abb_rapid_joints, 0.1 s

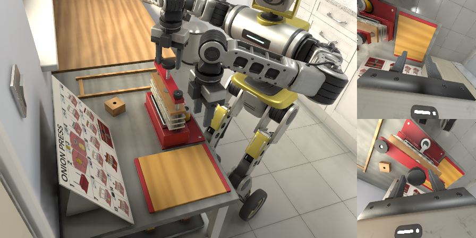R joints 110 36 -85 101 -71 103 -137, 408 -127 277, 0 0 -100, -43 91 0, 58. L joints 107 24 -87 73 -78 104 -150, 509 125 272, -1 0 -100, 34 94 0, 48. Torso joints 373. Base. Camera 990 495 801, -54 -51 -67, -73 68 6
T_ROB_R: MoveAbsJ [110.0,35.7,-85.0,101.2,-70.6,102.7,-136.8], vmax, fine, tool0;
T_ROB_R: g_MoveTo 57.5;
T_ROB_L: MoveAbsJ [106.6,24.3,-86.9,72.9,-78.0,104.1,-149.5], vmax, fine, tool0;
T_ROB_L: g_MoveTo 47.9;
Set_torso [372.8];
Set_base [0.0,0.0,0.0];

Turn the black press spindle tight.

T_ROB_R: MoveAbsJ [109.0,35.7,-83.6,101.3,-71.2,103.5,-146.9], vmax, fine, tool0;
